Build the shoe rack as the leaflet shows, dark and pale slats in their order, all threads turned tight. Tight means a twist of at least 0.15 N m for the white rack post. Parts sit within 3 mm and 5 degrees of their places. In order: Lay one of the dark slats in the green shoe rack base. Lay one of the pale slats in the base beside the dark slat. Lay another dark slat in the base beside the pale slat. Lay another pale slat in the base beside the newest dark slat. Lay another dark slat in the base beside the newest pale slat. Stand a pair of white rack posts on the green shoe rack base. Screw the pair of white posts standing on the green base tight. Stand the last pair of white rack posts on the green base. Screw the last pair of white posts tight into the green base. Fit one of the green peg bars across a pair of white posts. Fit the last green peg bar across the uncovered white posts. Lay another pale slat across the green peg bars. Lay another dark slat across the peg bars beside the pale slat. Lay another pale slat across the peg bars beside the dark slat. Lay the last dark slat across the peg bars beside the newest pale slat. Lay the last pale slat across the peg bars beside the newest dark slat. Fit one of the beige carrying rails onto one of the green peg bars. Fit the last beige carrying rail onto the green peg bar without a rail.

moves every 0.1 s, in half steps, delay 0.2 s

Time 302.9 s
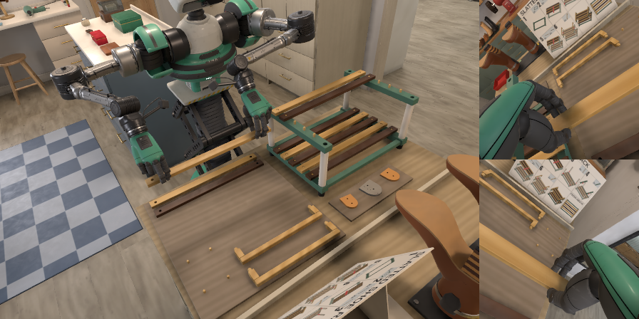C540 R424656424501600498552498415023t515527624i524565626m506565625r490541556l478542551e343613498 L495656468500600499449501586023t515473625i523435626m506435625r490459557l478459552e544605551

R576472534 L575472536
R589488543500498500500e545496458 L589490543502498501500
R596498547502498501500 L597500546
R597498546 L596500547
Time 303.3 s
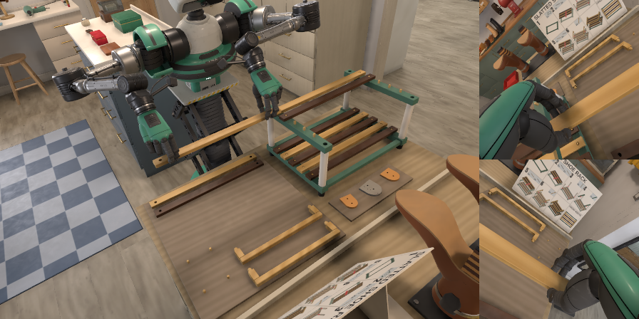C540 R436644429501600498552498415023t515527624i524565626m506565625r490543556l478542551e349613492 L506644473500600499449501586023t515472624i523435626m506435625r490457556l478458551e551600560

R597500546 L596500547
R594500546500498500500 L596500547e531506583
R594500546 L594500546
R594498546e583490466 L593498548
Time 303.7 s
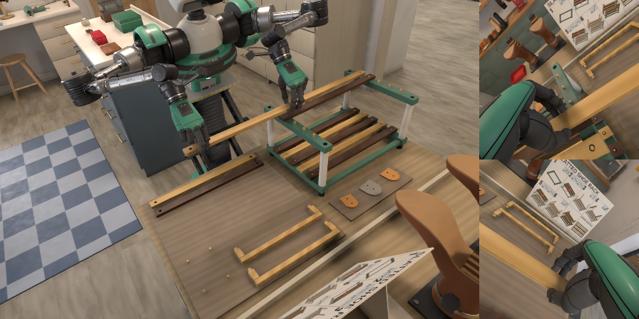C540 R457644439501600499553499415023t515527624i524565626m506565625r490543556l478542551e362613482 L527644482500600499448501585023t515472624i523435626m506434625r490457556l478458551e561603577

R596500547 L595500549
R596498547 L596498547500498500500
R594500546500498500500 L596498547
R595500545e596492490 L594498546
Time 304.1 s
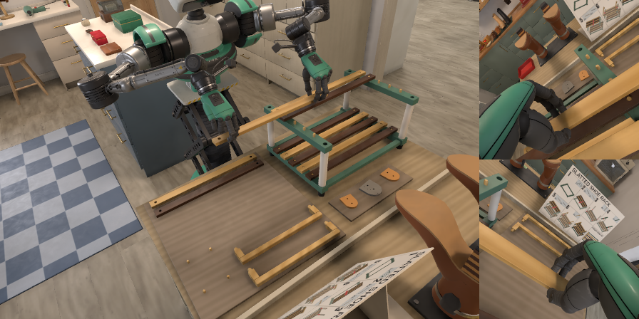C540 R478644448501600499553499415023t515527624i524565626m506565625r490543556l478542551e380611474 L548644492500600499448501586023t515472624i523435626m506435625r490457556l478458551e566606594

R594500546e596486497 L594498546
R594498546 L593498548
R594498546 L595498549
R594500546 L595498549500498500500
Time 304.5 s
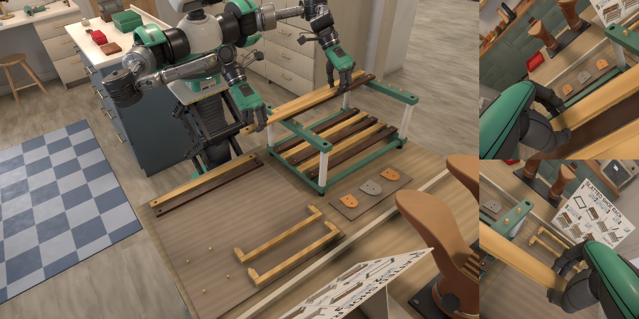C540 R499644458500600500554500416023t515527624i524565626m506565625r490543556l478542551e401610471 L570644502500600499447501585023t515472624i523435626m506434625r490457556l478458551e567608608

R594500546 L594498546
R592500545e591492532 L592500545
R580504539e579490534 L579504541
R564508531499498497500 L563508532e497496515
